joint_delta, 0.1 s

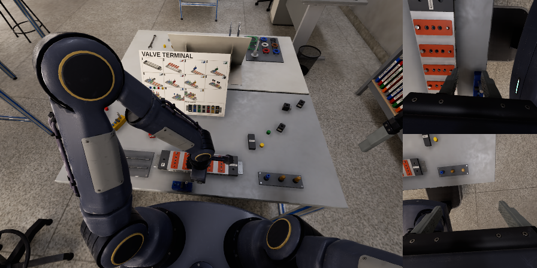R joints 27 -16 7 96 -17 92 -23, 268 -395 396, 0 0 -100, 0 -100 0, 110. L joints -32 37 6 130 -38 32 -20, 279 32 91, 0 0 -100, -100 6 0, 43. Torso joints 555. Base. Head 6 57. Camera 41 6 736, 55 5 -84, 10 -100 0

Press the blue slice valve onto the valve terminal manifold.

L501501498500499498500500
